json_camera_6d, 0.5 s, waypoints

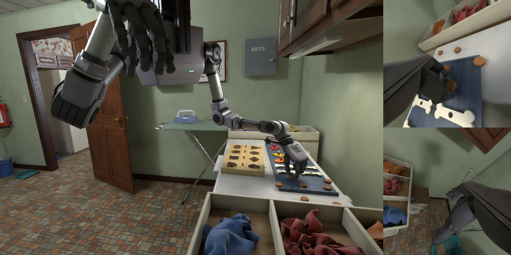R -78 -100 328, 5 97 22, 64 14 -75, 96, tips 15 -12 123, 26 105 124, 5 106 125, -16 106 122, -40 102 103. L 457 216 875, 6 98 19, -34 -16 93, 13, tips 15 -25 124, 22 -63 125, 5 -44 71, -11 -40 63, -27 -38 57. Base. Camera 460, -5 -97 -22
{"right": {"position": [-0.078, -0.100, 0.328], "rotation": [0.763, -0.181, 0.620, 0.644, 0.139, -0.752], "gripper": 0.096, "thumb": [0.015, -0.012, 0.123], "index": [0.026, 0.105, 0.124], "middle": [0.005, 0.106, 0.125], "ring": [-0.016, 0.106, 0.122], "little": [-0.040, 0.102, 0.103]}, "left": {"position": [0.457, 0.216, 0.875], "rotation": [-0.940, 0.118, -0.321, -0.337, -0.164, 0.927], "gripper": 0.013, "thumb": [0.015, -0.025, 0.124], "index": [0.022, -0.063, 0.125], "middle": [0.005, -0.044, 0.071], "ring": [-0.011, -0.040, 0.063], "little": [-0.027, -0.038, 0.057]}, "base": [0.000, 0.000, 0.000]}

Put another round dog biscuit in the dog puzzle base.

{"right": {"position": [-0.078, -0.100, 0.328], "rotation": [0.763, -0.181, 0.620, 0.645, 0.139, -0.752], "gripper": 0.096, "thumb": [0.015, -0.012, 0.123], "index": [0.026, 0.105, 0.124], "middle": [0.005, 0.106, 0.125], "ring": [-0.016, 0.106, 0.122], "little": [-0.040, 0.102, 0.103]}, "left": {"position": [0.374, 0.170, 0.913], "rotation": [-0.966, 0.107, -0.236, -0.251, -0.171, 0.953], "gripper": 0.000, "thumb": [0.016, -0.030, 0.123], "index": [0.022, -0.058, 0.125], "middle": [0.005, -0.044, 0.068], "ring": [-0.011, -0.041, 0.060], "little": [-0.027, -0.039, 0.054]}, "base": [0.000, 0.000, 0.000]}
